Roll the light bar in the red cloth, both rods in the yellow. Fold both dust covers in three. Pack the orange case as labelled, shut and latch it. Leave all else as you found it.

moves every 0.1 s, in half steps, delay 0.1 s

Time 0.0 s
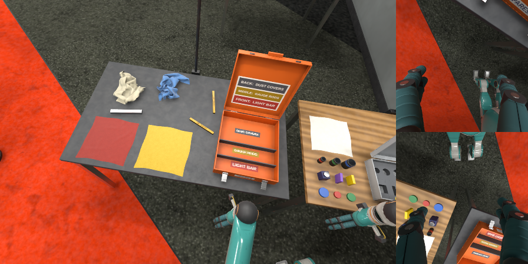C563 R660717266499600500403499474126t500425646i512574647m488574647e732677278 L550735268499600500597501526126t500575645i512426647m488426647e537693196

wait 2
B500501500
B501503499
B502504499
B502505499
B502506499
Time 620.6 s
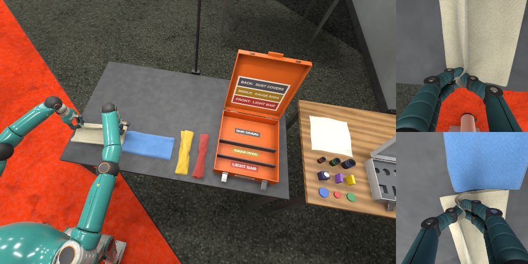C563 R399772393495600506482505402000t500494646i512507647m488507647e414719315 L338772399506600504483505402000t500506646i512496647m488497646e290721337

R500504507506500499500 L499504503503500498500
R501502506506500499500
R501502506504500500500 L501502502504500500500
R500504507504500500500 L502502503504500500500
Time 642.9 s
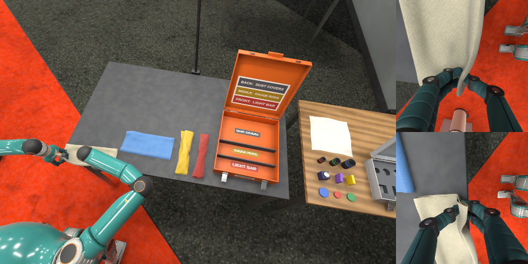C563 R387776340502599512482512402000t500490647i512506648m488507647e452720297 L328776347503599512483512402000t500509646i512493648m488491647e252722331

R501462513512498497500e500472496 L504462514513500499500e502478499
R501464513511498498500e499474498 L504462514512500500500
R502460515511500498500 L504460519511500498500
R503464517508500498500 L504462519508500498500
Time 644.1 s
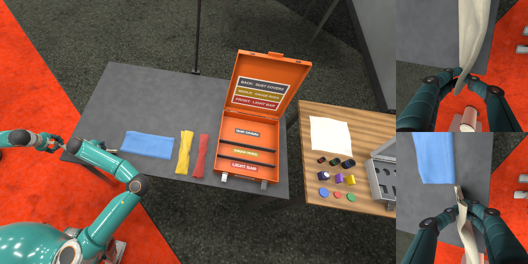C563 R389751352506595531483531406000t500490647i512505648m488507647e450708296 L331751359505595531483531407000t500508646i512493648m488491647e255710330

R500462512502500499500 L503462512
R502462511503500501500 L503460512502500499500
R504460511503500501500 L502460511
R502460511 L502460511503500501500e507474496
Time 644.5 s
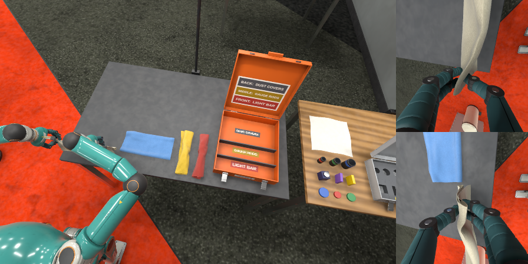C563 R389743354506595532483532407000t500490647i512506648m488507647e448706297 L331743362506595532483532407000t500508646i512493648m488491647e256708330

R500460512502500499500 L503460510e510474497
R502462511 L503462510
R502462511502500499500 L502462511502500499500
R502464511503500501500 L502462511
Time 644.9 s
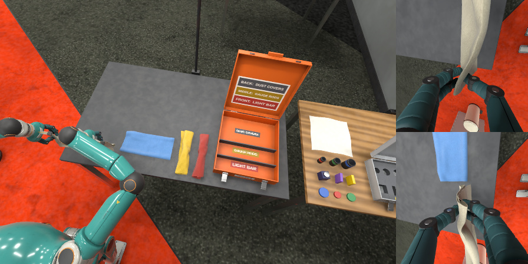C563 R390734357506594533484533407000t500490647i512506648m488507647e446701297 L332734364506594533483534407000t500508646i512493648m488491647e258702330

R501476506 L501476506
R501492502502500499500
hold
hold
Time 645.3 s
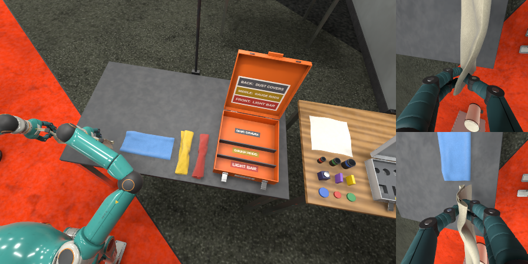C563 R390731358506594534484534408000t500490647i512506648m488507647e445700298 L332731365506594534483534407000t500508646i512493648m488491647e259701329

hold
hold
hold
hold
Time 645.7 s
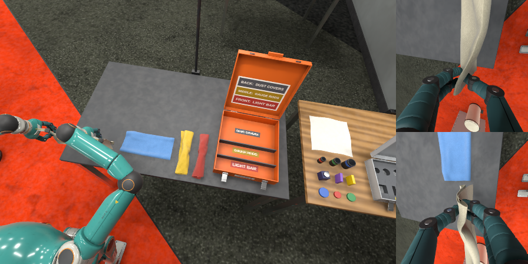C563 R390731358506594534484534408000t500490647i512506648m488507647e445700298 L332731365506594534483534408000t500508646i512493648m488491647e259701329

hold
hold
hold
hold
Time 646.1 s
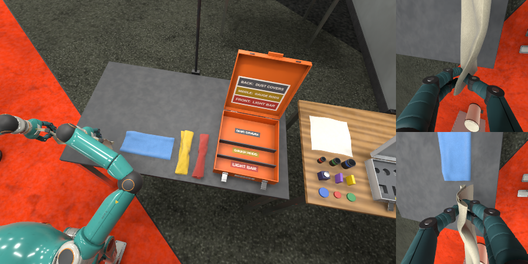C563 R390731358506594534484534408000t500490647i512506648m488507647e445700298 L332731365506594534483534408000t500508646i512493648m488491647e259701329

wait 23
B500498500
B501496500
B502495500
L501500502 B502493500
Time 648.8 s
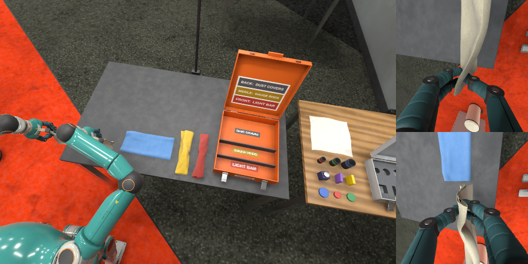C563 R391731358506594534484535408000t500490647i512506648m488507647e446700298 L333731365506594534483534408000t500508646i512493648m488491647e261701330

B502492500
B503490500
B504488500
B504487500
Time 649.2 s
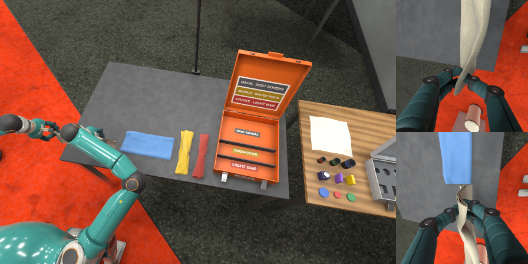C563 R394731358506594534484535408000t500490647i512506648m488507647e449700298 L336731366506594534483534408000t500508646i512493648m488491647e264701330

B504485500
B505484500
B505482501
B506481501
